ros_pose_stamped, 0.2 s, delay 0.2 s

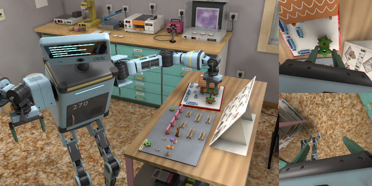R 328 -375 261, 0 0 -100, 0 -100 0, 110. L 360 758 111, 0 1 -100, 97 25 1, 44. Base. Camera 1457 -499 1012, -74 47 -49, 56 83 -4
right_pose: {position: {x: 0.3283, y: -0.3751, z: 0.2607}, orientation: {x: -1.000, y: 0.000, z: -0.001, w: 0.000}}
right_gripper: {position: 0.1100}
left_pose: {position: {x: 0.3597, y: 0.7580, z: 0.1109}, orientation: {x: -0.611, y: -0.791, z: -0.004, w: 0.001}}
left_gripper: {position: 0.0438}
base: {forward: 0.0000, left: 0.0000, turn_left: 0.000}

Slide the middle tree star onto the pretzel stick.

right_pose: {position: {x: 0.3284, y: -0.3750, z: 0.2608}, orientation: {x: -1.000, y: 0.000, z: 0.000, w: 0.000}}
left_pose: {position: {x: 0.3594, y: 0.7580, z: 0.0775}, orientation: {x: -0.611, y: -0.791, z: -0.005, w: 0.001}}
left_gripper: {position: 0.0338}
base: {forward: 0.0000, left: 0.0001, turn_left: 0.000}
